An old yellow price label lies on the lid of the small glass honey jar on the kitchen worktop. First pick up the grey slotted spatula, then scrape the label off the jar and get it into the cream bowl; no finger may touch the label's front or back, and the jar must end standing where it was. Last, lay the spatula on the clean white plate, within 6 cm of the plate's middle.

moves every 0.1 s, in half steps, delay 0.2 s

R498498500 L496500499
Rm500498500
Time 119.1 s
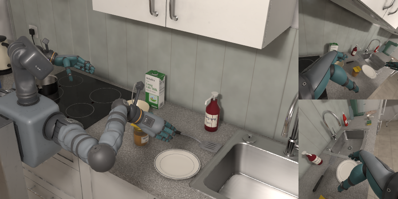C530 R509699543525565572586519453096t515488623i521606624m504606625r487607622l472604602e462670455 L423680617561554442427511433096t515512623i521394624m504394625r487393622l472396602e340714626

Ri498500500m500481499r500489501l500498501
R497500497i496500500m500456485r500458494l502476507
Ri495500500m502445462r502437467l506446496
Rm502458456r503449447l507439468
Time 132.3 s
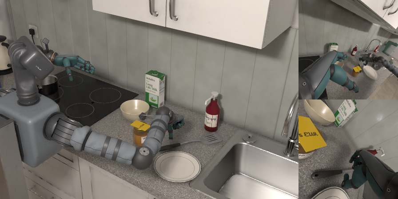C530 R526741589522597508539484591025t516519607i516575608m506543574r490540566l479539560e490707499 L424680617561554442427511433096t515512623i521394624m504394625r487393622l472396602e340714626

R500498500523596508500
R500498500523598506500
R498498500523600508500
R498498500523600508500
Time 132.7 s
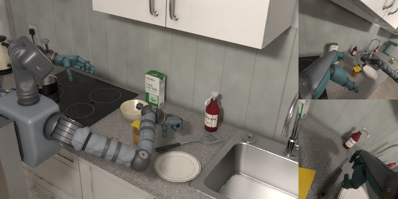C530 R526741589522597509587476542025t516519607i516575608m506543574r490540566l479539560e487715510 L423680617561554442427511433096t515512623i521394624m504394625r487393622l472396602e340714626

R499498498521596507500
R497498497518586509500e477496593
R496500499513562505500
R499500498506536501500
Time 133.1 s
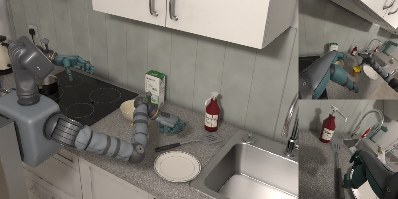C530 R527741589523597509593481470025t516519607i516575608m506543574r490540566l479539560e482719530 L423680617561554442427511433096t515512623i521394624m504394625r487393622l472396602e340714626

R499500498503522503500
R499498498505518503500
R497496503506516501500e506474516
R498498501504518501500e528440505
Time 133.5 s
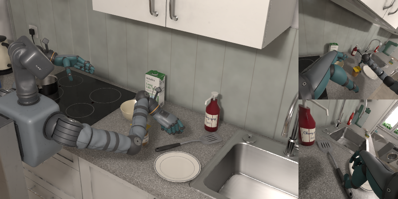C530 R526741589523597508582485444025t516519607i516575608m506543574r490540566l479539560e480718537 L423680617561554442427511433096t515512623i521394624m504394625r487393622l472396602e340714626

R499500494504522501500e528436503
R502502492507528504500e516444512
R499500496511542505500e503446530
R501502496512550501500e493454537
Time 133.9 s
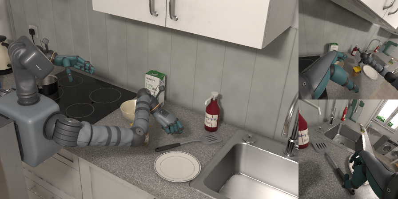C530 R526741590523597508572488432025t516519607i516575608m506543574r490540566l479539560e485706538 L423680617561554442427511433096t515512623i521394624m504394625r487393622l472396602e340714626

R502512500513542497500
R506526501514532493500
R506540499512526493500
R504544499510520494500
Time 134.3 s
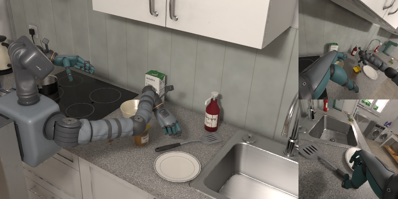C530 R527743590526596509547496412025t516519607i516575608m506543574r490540566l479539560e483701544 L423680617561554442427511433096t515512623i521394624m504394625r487393622l472396602e340714626

R500538498505512495500
R499526498502506499500
R499512498
hold
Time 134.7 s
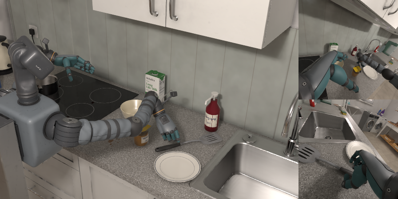C530 R529752590532594511534499406025t516519607i516575608m506543574r490540566l479539560e480705547 L423680617561554442427511433096t515512623i521394624m504394625r487393622l472396602e340714626

hold
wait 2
R499498496
R499498494
hold
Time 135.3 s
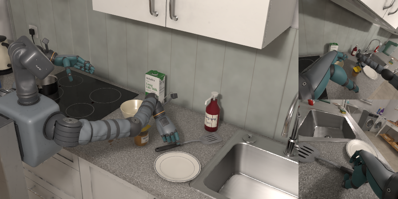C530 R529753590531594511534500406025t516519607i516575608m506543574r490540566l479539560e480705547 L423680617561554442427511433096t515512623i521394624m504394625r487393622l472396602e340714626

hold
hold
R504514499502502499500t501504500i501495500
R512528501
R512534501500502498500i500495500
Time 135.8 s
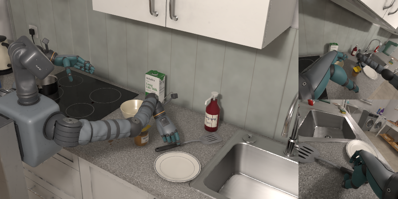C530 R529753590531594511534500406025t516519607i516575608m506543574r490540566l479539560e480705547 L423680617561554442427511433096t515512623i521394624m504394625r487393622l472396602e340714626

R506532499500502498500t500502500i500495500
R500526498i500495500
R499518496t500503500i501495500
R497508495t501503500i501495500
